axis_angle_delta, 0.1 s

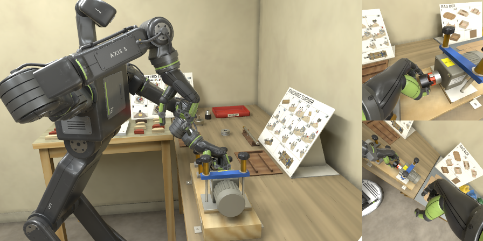R 386 -301 1168, -33 -10 -94, 90 27 -34, 26, tips 15 18 124, 15 75 126, 7 44 74, -10 40 66, -22 39 60. L 475 -79 909, 21 -52 -83, -97 -24 -9, 20, tips 16 -22 124, 15 -69 125, 7 -45 63, -10 -43 56, -22 -42 51. Base. Camera 568 -1030 1407, -21 93 -29, 98 21 -5

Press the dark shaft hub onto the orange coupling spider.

right position: 0.0 0.0 0.0; rotation: 0.21 0.98 0.01 0.1; thumb: 0.0 0.0 0.0; index: 0.0 0.0 0.0; middle: 0.0 0.0 0.0; ring: 0.0 0.0 0.0; little: 0.0 0.0 0.0
left position: 0.2 -0.4 0.1; rotation: -0.84 -0.52 0.17 0.1; gripper: 0.5; thumb: 0.3 -2.6 -0.7; index: 0.4 2.5 -0.8; middle: 0.0 0.0 0.0; ring: 0.0 0.0 0.0; little: 0.0 0.0 0.0
base: 0.0 0.0 0.0
